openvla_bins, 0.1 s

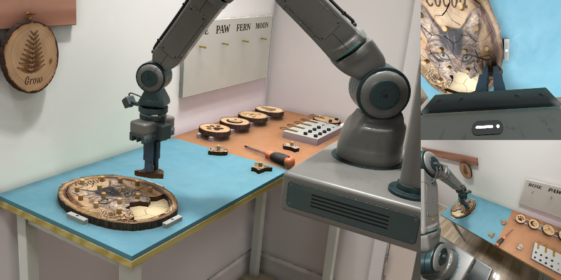R -144 63 1337, -6 95 30, 58 -21 79, 9. Base. Camera 1331, 6 -95 -30

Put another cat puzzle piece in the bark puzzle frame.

128 132 115 128 114 123 1 128 128 128
